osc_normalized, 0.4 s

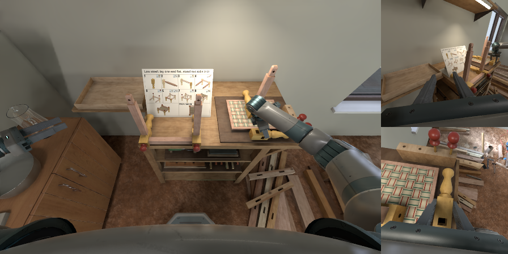R 614 -430 62, -1 -50 -86, -100 1 0, 50. L 518 560 273, 75 -61 -24, -59 -79 16, 54. Base. Head 0 54. Camera 128 2 794, 58 0 -81, 0 -100 0

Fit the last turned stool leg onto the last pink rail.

[0.052, -0.031, 0.526, 0.051, -0.051, 0.138, 0.39, 0.000, 0.000, 0.000, 0.000, 0.000, 0.000, 0.16, 0.000, 0.000, 0.000, 0.000, 0.000]
